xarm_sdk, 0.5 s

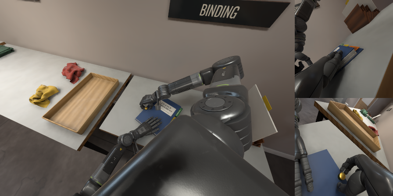R 342 -300 815, 0 0 -100, 81 59 0, 29, tips 15 25 124, 24 69 125, 6 69 125, -10 40 65, -21 38 59. L 208 -227 742, -3 -45 -89, 7 89 -45, 28, tips 50 -105 74, 27 -143 97, 4 -153 102, -18 -145 97, -40 -123 85. Base. Head -41 53. Camera 45 -49 1455, 45 -39 -80, -65 -76 0
right.set_servo_cartesian([341.7, -300.0, 815.4, -180.0, -0.1, 126.1])
right.set_gripper_position(257)
right.move_thumb(14.7, 25.0, 124.3)
right.move_index(24.0, 69.1, 124.9)
right.move_middle(6.2, 69.0, 125.0)
right.move_ring(-10.1, 40.2, 65.2)
right.move_little(-20.9, 38.3, 59.1)
left.set_servo_cartesian([208.5, -227.0, 741.6, -153.0, 0.4, 175.5])
left.set_gripper_position(251)
left.move_thumb(50.4, -105.1, 73.9)
left.move_index(26.7, -143.5, 96.8)
left.move_middle(4.4, -153.4, 101.8)
left.move_ring(-17.7, -144.9, 97.3)
left.move_little(-39.9, -123.0, 85.0)
base.move(0.0, 0.0, 0.0)
head.move(-40.9, 52.9)

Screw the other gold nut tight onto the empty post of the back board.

right.set_servo_cartesian([341.9, -300.4, 814.8, -179.8, 0.0, 137.4])
right.set_gripper_position(258)
right.move_thumb(14.5, 24.8, 124.6)
right.move_index(24.0, 68.9, 124.8)
right.move_middle(6.2, 68.9, 125.0)
right.move_ring(-10.2, 40.2, 65.4)
right.move_little(-20.5, 38.4, 59.3)
left.set_servo_cartesian([207.1, -218.6, 718.1, -158.1, 0.1, 175.1])
left.set_gripper_position(119)
left.move_thumb(50.9, -104.1, 75.8)
left.move_index(26.6, -131.6, 108.9)
left.move_middle(4.4, -136.6, 116.8)
left.move_ring(-17.5, -139.5, 103.0)
left.move_little(-40.2, -122.9, 85.0)
head.move(-40.8, 52.9)
